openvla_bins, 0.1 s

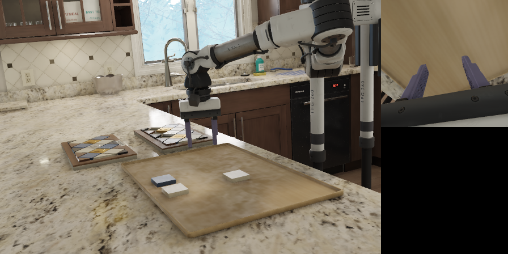R 34 41 1154, 8 97 21, -99 9 -5, 60. Base. Camera 348, -9 -97 -21

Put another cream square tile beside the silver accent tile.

136 131 111 128 120 127 139 128 128 128
